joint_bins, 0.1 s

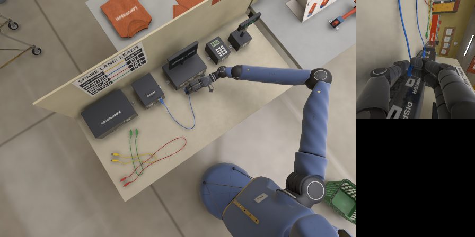R joints 97 60 -121 95 3 35 78, 877 -241 62, 30 90 -32, 10 30 95, 2, tips 0 -26 180, 15 -3 165, -15 0 169. Torso joints 566. Base. Camera 633 99 1339, 12 -12 -99, -69 -72 1

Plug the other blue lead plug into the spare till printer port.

127 128 128 128 130 128 126 0 128 128 128 128 128 128 128 128 128 128 128 128 128
